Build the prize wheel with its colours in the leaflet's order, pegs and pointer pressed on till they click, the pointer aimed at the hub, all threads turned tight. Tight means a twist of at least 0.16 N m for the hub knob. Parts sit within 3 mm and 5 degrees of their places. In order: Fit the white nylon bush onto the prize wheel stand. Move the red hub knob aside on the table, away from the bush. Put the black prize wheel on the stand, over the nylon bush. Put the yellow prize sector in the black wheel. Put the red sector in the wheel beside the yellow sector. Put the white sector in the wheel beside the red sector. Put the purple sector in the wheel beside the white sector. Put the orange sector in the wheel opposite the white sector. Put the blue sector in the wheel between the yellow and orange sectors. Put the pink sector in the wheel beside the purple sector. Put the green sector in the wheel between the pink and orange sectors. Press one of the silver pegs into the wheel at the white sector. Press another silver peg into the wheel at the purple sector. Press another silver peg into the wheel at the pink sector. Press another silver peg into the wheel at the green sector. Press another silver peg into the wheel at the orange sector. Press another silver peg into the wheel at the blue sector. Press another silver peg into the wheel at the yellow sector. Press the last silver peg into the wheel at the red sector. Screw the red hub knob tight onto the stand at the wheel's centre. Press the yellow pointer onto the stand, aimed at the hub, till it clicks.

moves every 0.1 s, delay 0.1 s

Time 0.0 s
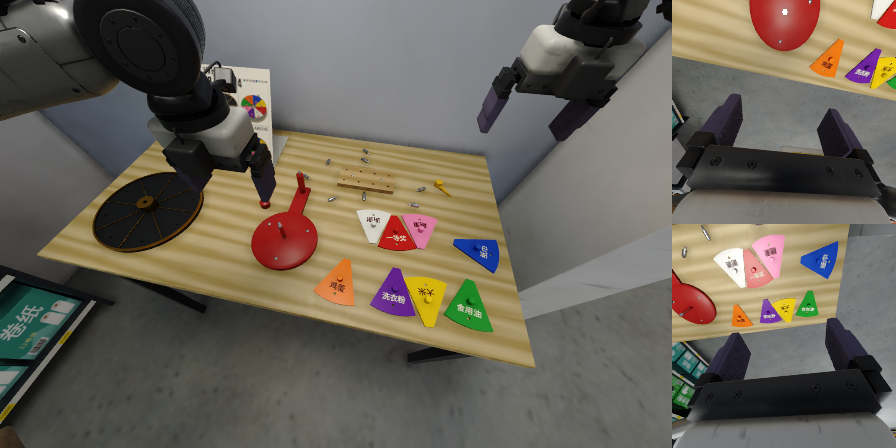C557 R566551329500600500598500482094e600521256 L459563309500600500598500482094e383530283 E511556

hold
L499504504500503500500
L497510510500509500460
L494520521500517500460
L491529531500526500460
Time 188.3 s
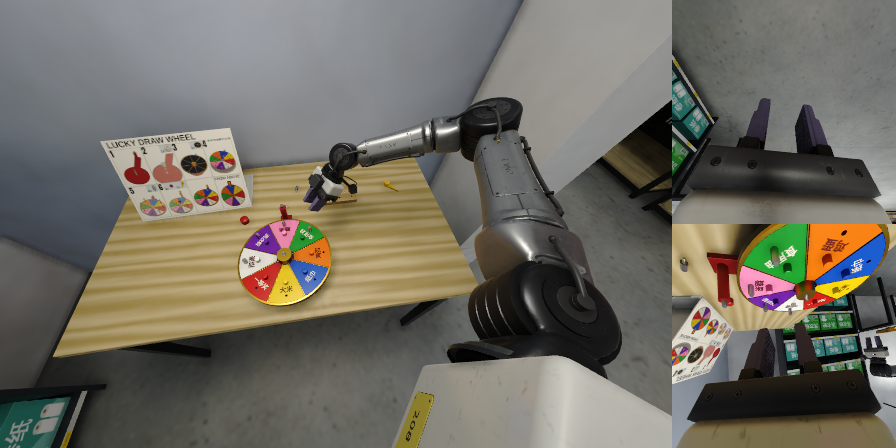C556 R480636359444576467550500414028e579570357 L412640194500600500600500494034e416576114 E444557

R500500500
hold
B501499501
B505494506
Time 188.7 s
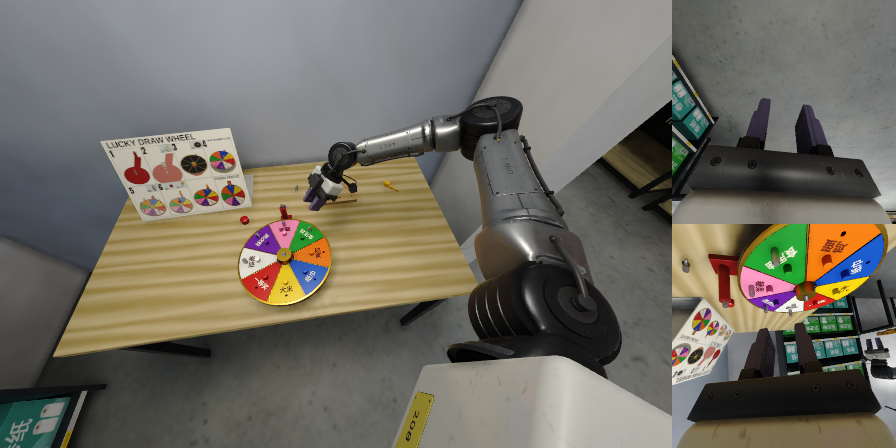C556 R480636359445577467550500414028e579570357 L412640194500600500600500494034e416576114 E444557

B514484517
B524473530
B532463540
B536457546
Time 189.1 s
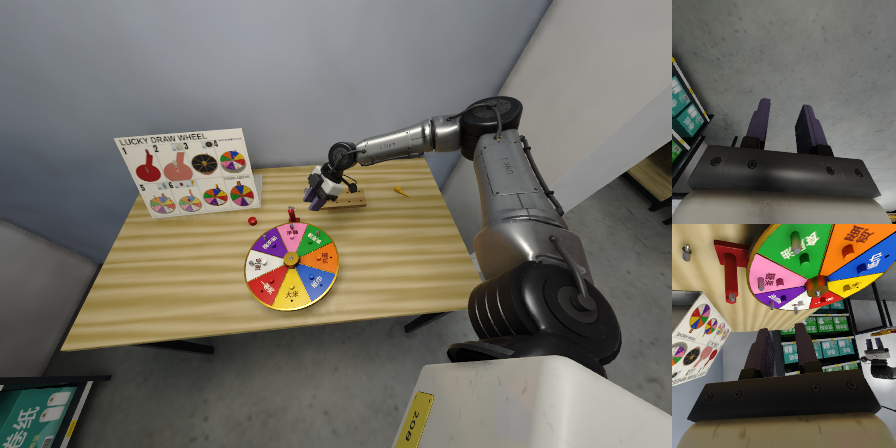C557 R475637357445577466553500415028e574570358 L412640190500600500600500497034e418576110 E444557

B537453549
B534453548
B528457543
B521465534
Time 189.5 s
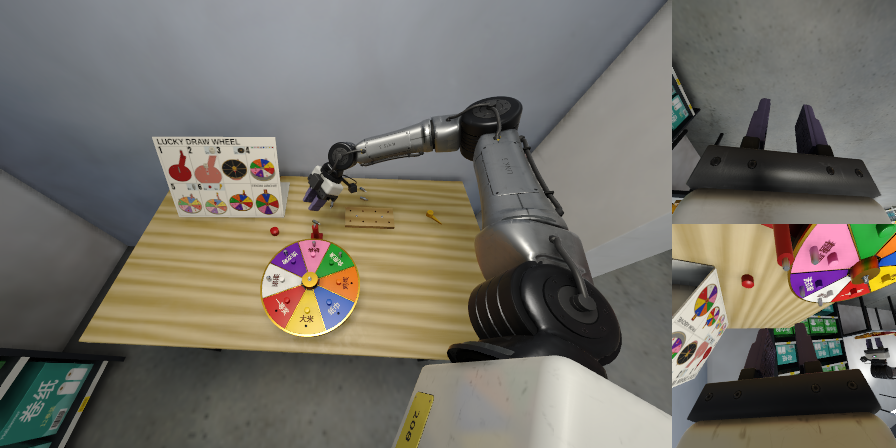C556 R477642364445577466552500415028e577576363 L413646196500600500600500496034e419582116 E444557

B514477523
B506490511
hold
hold
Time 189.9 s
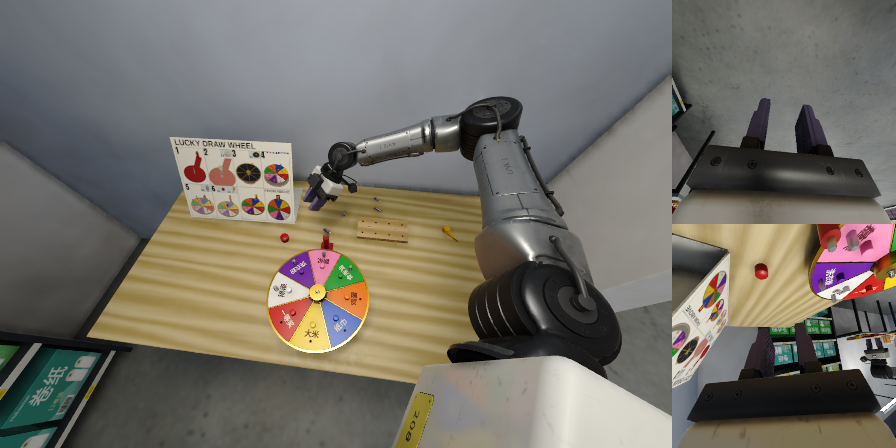C556 R481636357444577468550500413028e580570354 L412640192500600500600500493034e415576112 E444557

hold
hold
hold
hold
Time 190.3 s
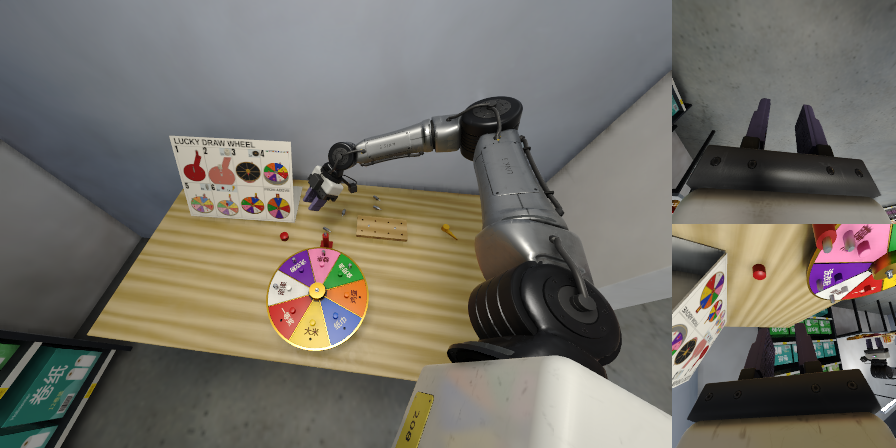C556 R481636358444577468550500413028e580570355 L412640192500600500600500493034e415576113 E444557

hold
hold
hold
hold
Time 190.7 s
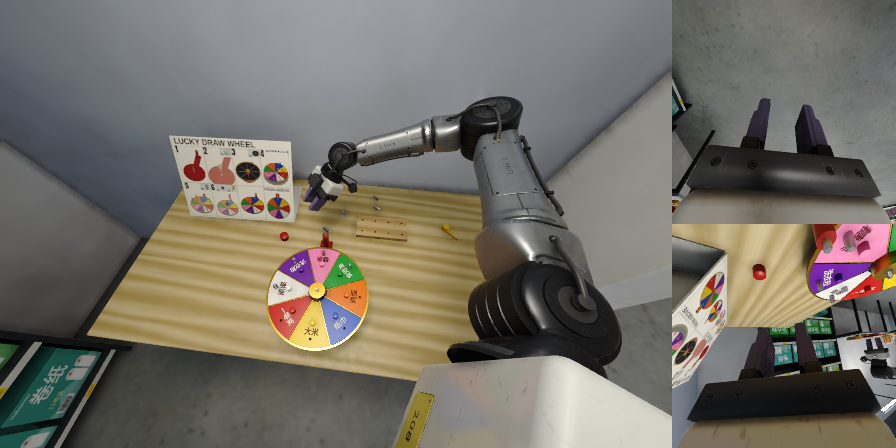C556 R481636358444577468550500413028e580570355 L412640192500600500600500493034e415576113 E444557

R501506502501505497500
R502513505503511493500
R504523507505519488500
R506530509506526483500
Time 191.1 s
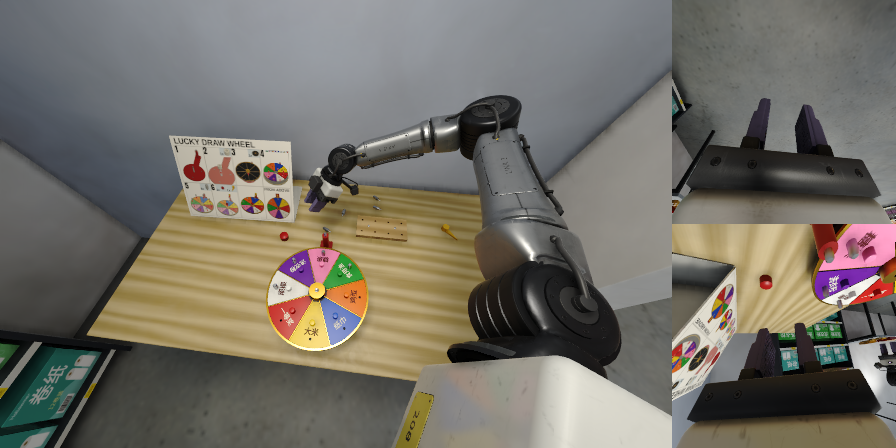C556 R482642360448583479536499407028e578569356 L412640192500600500600500493034e415576113 E444557

R507534511505530480500
R508535511503532478500e474507504 Le500500501
R509537511500533477500e470513504
R511539509497534477500e464512503
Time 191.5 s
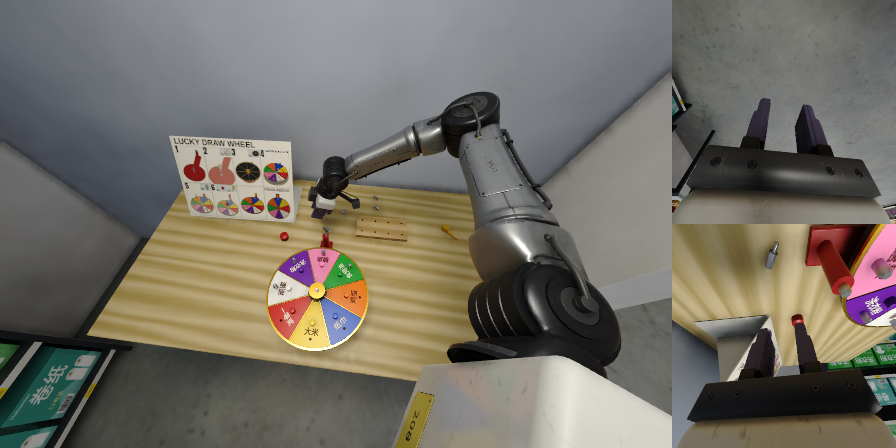C556 R485657364473596501491498400028e568571357 L412640192500600500600500493034e415576113 E444557

R510536509495533478500e460512502
R509534507494531479500e462514499 Le500498499
R507527505494525484500
R505518502495518489500
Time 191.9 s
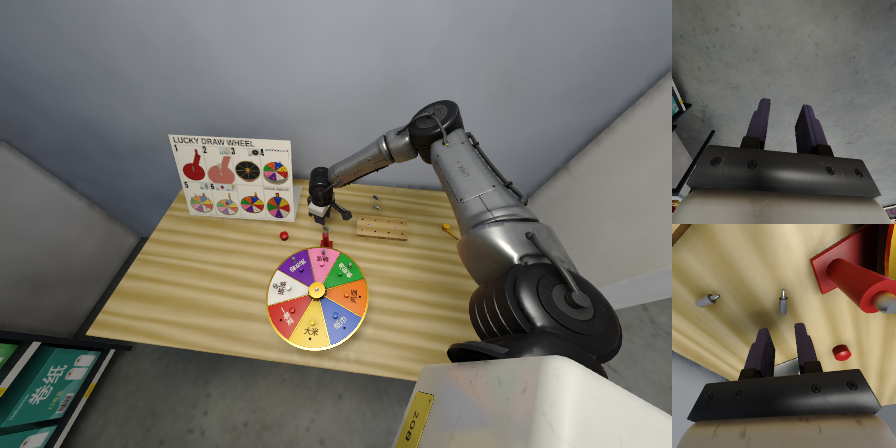C557 R487669371502600498449499414028e551574361 L411637196500600500600500494034e415573116 E444557

R503510501497509494500
hold
hold
hold
hold
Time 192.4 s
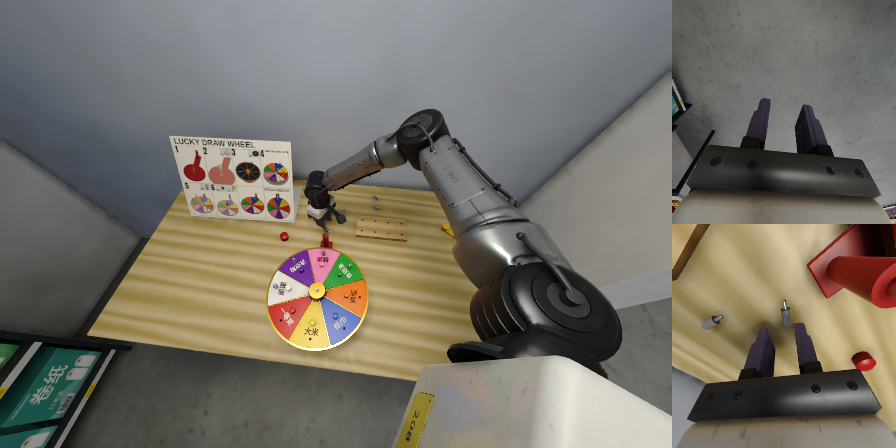C556 R490674367507600495442500419028e550578357 L412640192500600500600500493034e415576113 E444557

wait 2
R499503499
R498507499
R498512498
R498515498500499500500
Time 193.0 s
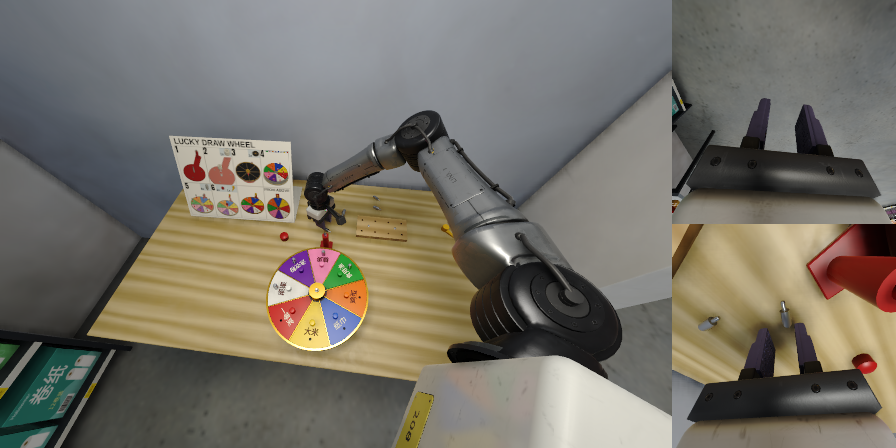C556 R489677367507600495442500419028e549580357 L412640192500600500600500493034e415576113 E444557

R498516498
R499516499
R500512499
R500508499
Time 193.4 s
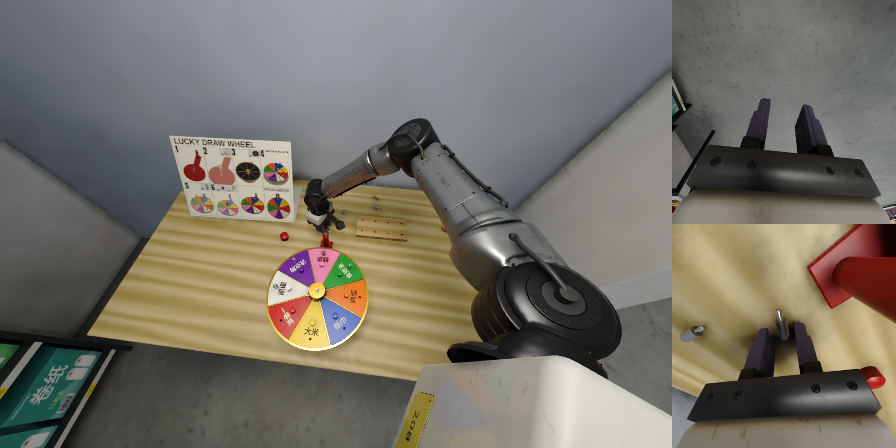C556 R489683366507600495443500418028e546584356 L412640192500600500600500493034e415576113 E444557

hold
R500502501
R500502501500500500472
hold
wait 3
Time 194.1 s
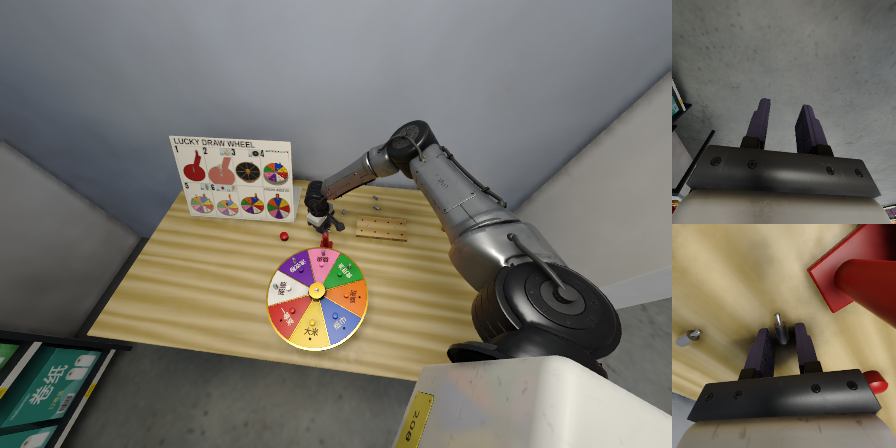C556 R489684366507600495443500418028e546584356 L412640192500600500600500493034e415576113 E444557

hold
hold
hold
hold
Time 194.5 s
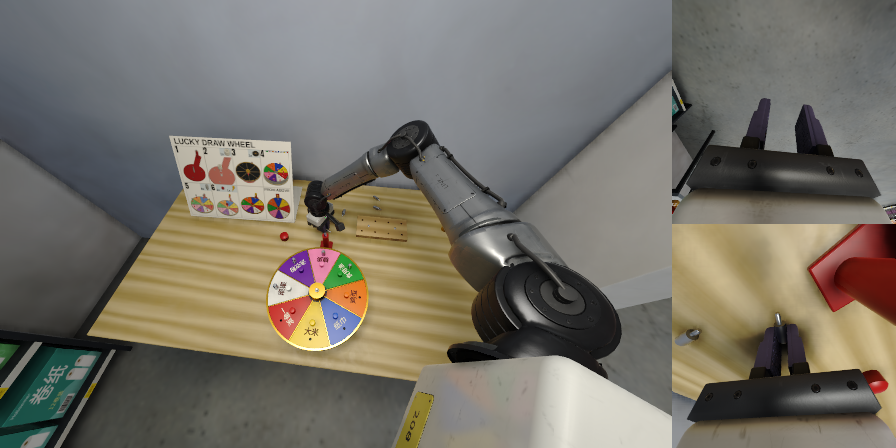C556 R489684366507600495443500418012e546584356 L412640192500600500600500493034e415576113 E444557

hold
R500499500
R500495499500500501500
R496487496500498506500
R490480492500495512500
R482475485499490522500
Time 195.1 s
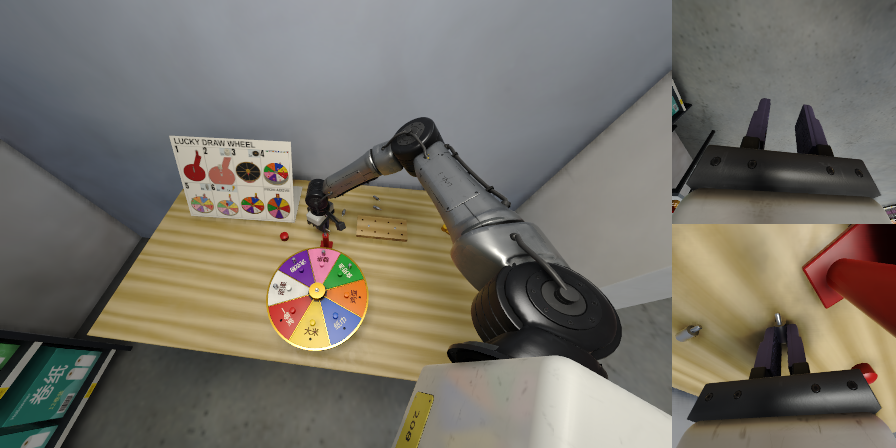C556 R487679365499600495446495416012e550581357 L412640192500600500600500493034e415576113 E444557

R476471477499486532500
R475466470500484539500e544494500
R477461464501483543500e544496498
R482454461503484545500
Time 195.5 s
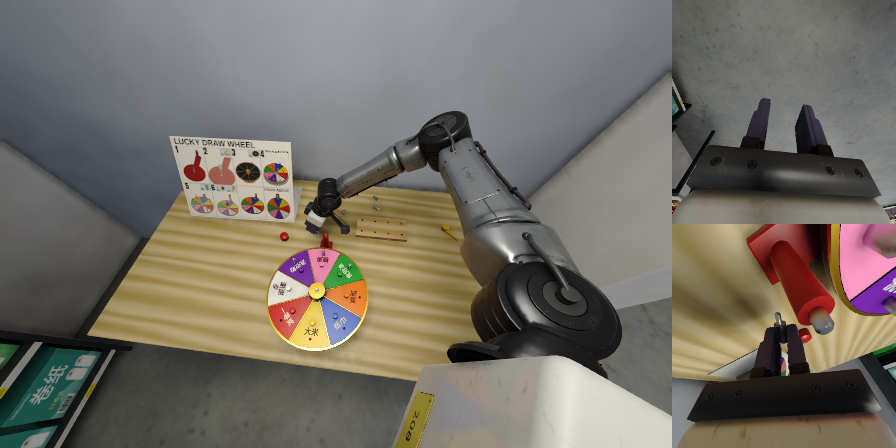C556 R476665353450586490475475407012e567579357 L412640192500600500600500493034e415577113 E444557

R489452461503486544500
R498459467502490535500
R504469473502493527500
R506473476502495523500
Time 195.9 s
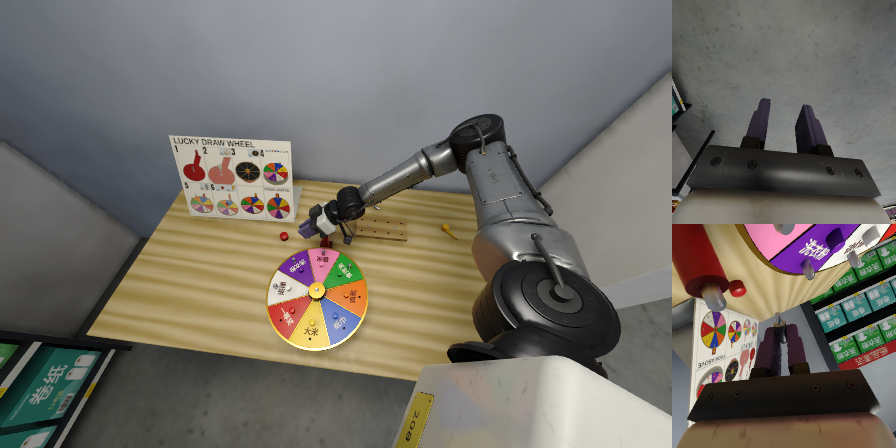C556 R474647339416551483504473404012e582580354 L412640192500600500600500493034e415576113 E444557

R510474475503496523500e529514489
R520471469504496527500e532511487
R533472463505497530500
R541481462505499526500
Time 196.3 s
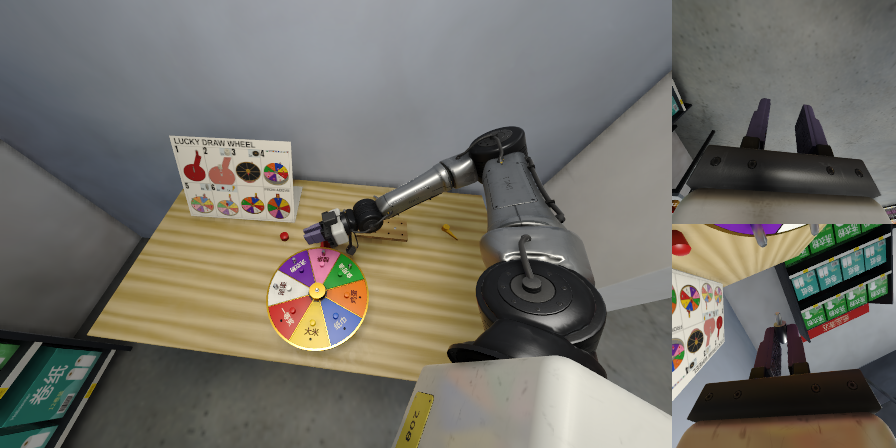C556 R483636327404518480517483403012e595583349 L412640192500600500600500493034e416576113 E444557

R543496464505499520500
R543512465504500513500
R542524466504500507500
R539534468505498501500
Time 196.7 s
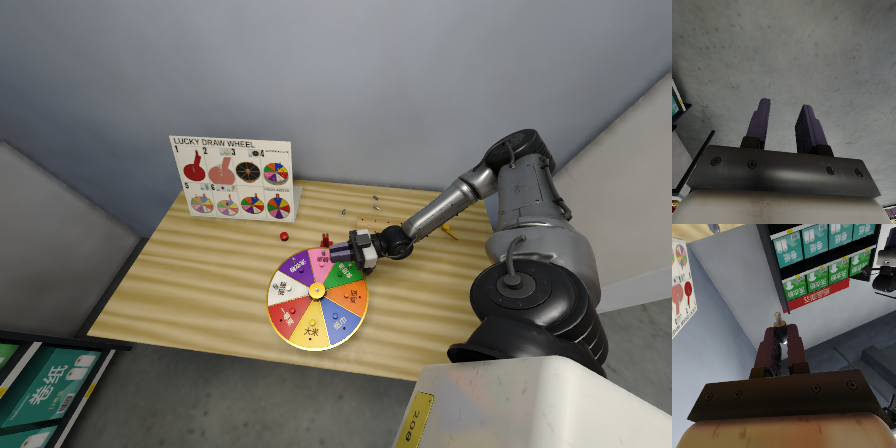C556 R501639312402499481519494402012e601584346 L412640192500600500600500493034e415576113 E444557

R535540470505497497500
R530541472504496495500
R523537476504495494500
R515528484
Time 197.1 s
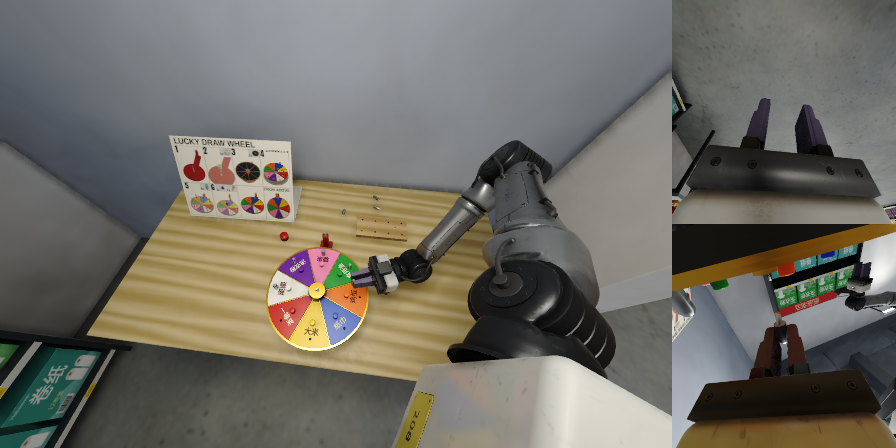C556 R514655300403506476524499403012e600590345 L412640192500600500600500493034e415576113 E444557

R508518492502498497500
R503508497
R501502499
hold
